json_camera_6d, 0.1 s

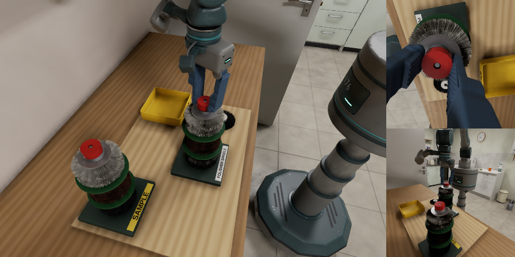R 15 -72 527, -3 67 74, -75 -51 43, 34. Camera 1443, 1 -67 -74
{"arm": {"position": [0.015, -0.072, 0.527], "rotation": [-0.662, 0.545, -0.514, -0.749, -0.506, 0.429], "gripper": 0.034}}

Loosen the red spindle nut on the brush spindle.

{"arm": {"position": [0.012, -0.069, 0.524], "rotation": [-0.390, 0.675, -0.626, -0.920, -0.306, 0.244], "gripper": 0.024}}
